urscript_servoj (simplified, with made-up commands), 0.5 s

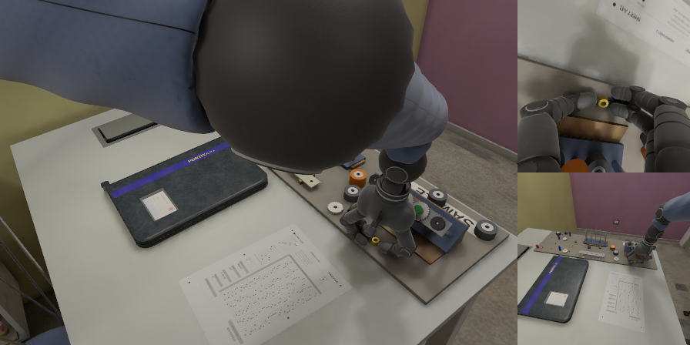R joints 96 104 -129 91 -51 3 11, 350 -883 18, 12 7 -99, 40 91 11, 19, tips 0 -22 159, 15 20 160, -15 20 160. Torso joints 792. Base. Camera -230 -836 705, 72 25 -65, 27 -96 -7
servoj([1.6670, 1.8074, -2.2466, 1.5872, -0.8866, 0.0524, 0.2005])
rq_move(222)
set_thumb([0.000, -0.022, 0.159])
set_index([0.015, 0.020, 0.160])
set_middle([-0.015, 0.020, 0.160])
set_torso([0.792])
set_base([0.000, 0.000, 0.0000])

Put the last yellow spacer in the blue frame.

servoj([1.6237, 1.8013, -2.2202, 1.5909, -0.8705, 0.0597, 0.2097])
set_torso([0.790])
set_base([0.000, 0.000, -0.0003])
